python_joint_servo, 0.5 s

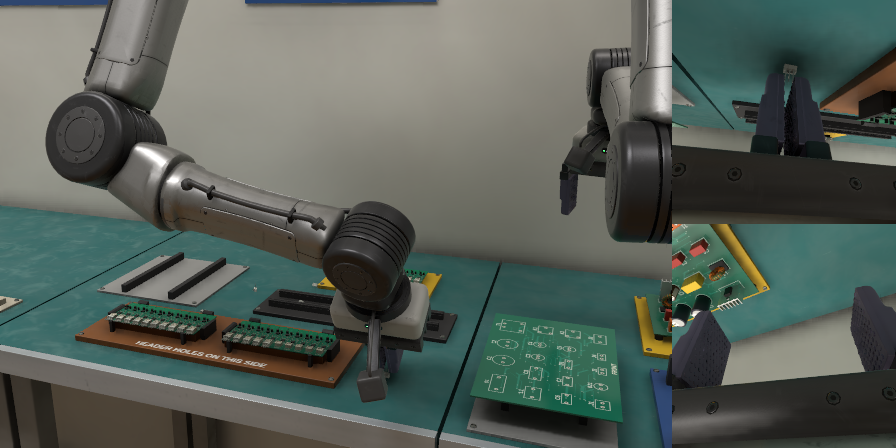R joints -31 4 -3 138 -1 -99 20, 215 -239 953, 13 -4 -99, 26 97 0, 94. L joints -21 16 -91 96 -52 -84 98, -44 -6 827, 50 0 -86, 1 100 0, 5. Torso joints 541. Base. Camera -724 -172 1186, 91 31 -28, 32 -95 0
right.servo_j([-0.545, 0.074, -0.050, 2.403, -0.010, -1.732, 0.345])
right.gripper.move(0.094)
left.servo_j([-0.375, 0.286, -1.582, 1.684, -0.911, -1.469, 1.703])
left.gripper.move(0.005)
torso.move(0.541)
base.move(0.000, 0.000, 0.000)

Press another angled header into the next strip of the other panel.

right.servo_j([-0.547, 0.074, -0.050, 2.404, -0.011, -1.732, 0.345])
left.servo_j([-0.325, 0.298, -1.426, 1.826, -0.337, -1.479, 1.435])
left.gripper.move(0.007)
